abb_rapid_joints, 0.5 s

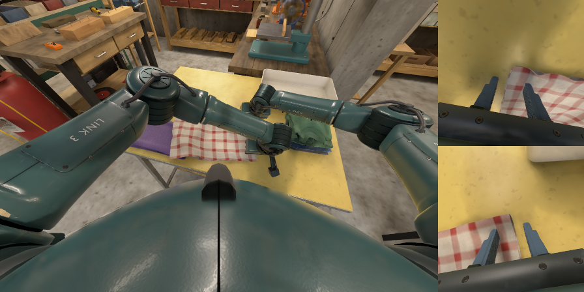R joints 71 29 -89 78 -126 61 60, 607 -140 837, 44 4 -90, -2 -100 -6, 44. L joints 86 -17 -116 77 -113 72 -79, 425 -140 837, 40 5 -91, 2 100 7, 45. Torso joints 407. Base. Head 0 54. Camera 102 0 1325, 58 0 -81, 0 -100 0
T_ROB_R: MoveAbsJ [70.8,29.2,-89.4,78.3,-125.9,60.7,60.3], vmax, fine, tool0;
T_ROB_R: g_MoveTo 44.0;
T_ROB_L: MoveAbsJ [85.6,-16.7,-115.5,76.6,-113.2,72.2,-79.0], vmax, fine, tool0;
T_ROB_L: g_MoveTo 45.4;
Set_torso [406.8];
Set_base [0.0,0.0,0.0];
Set_head [0.0,54.3];

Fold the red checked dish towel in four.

T_ROB_R: MoveAbsJ [70.6,28.1,-89.5,77.7,-126.4,60.9,60.9], vmax, fine, tool0;
T_ROB_R: g_MoveTo 25.7;
T_ROB_L: MoveAbsJ [85.9,-15.6,-116.0,78.3,-113.7,72.0,-78.2], vmax, fine, tool0;
T_ROB_L: g_MoveTo 26.0;
Set_base [-0.1,-0.2,0.0];
